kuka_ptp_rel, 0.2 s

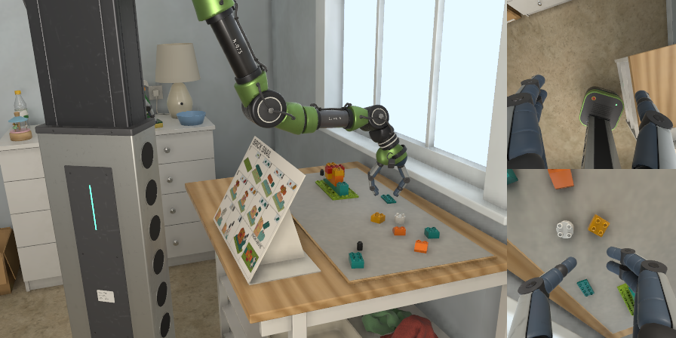R joints 57 16 69 -17 -54 -145, 354 -676 96, 3 9 -100, -8 99 9, 43, tips 0 -31 146, 12 30 146, -12 29 146. L joints 8 -2 122 37 -104 103, 475 220 281, 19 10 -98, 19 -98 -6, 126, tips 0 75 145, 12 -74 147, -12 -74 147. Torso joints 757. Base. Camera -1126 -647 634, 92 24 -30, 24 -97 -4

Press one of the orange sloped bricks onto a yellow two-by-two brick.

R: PTP_REL {A1 7.27, A2 -0.65, A3 0.10, A4 3.47, A5 2.18, A6 -3.75}
L: PTP_REL {A1 -0.03, A2 0.09, A3 -0.13, A4 -0.02, A5 0.03, A6 0.01}
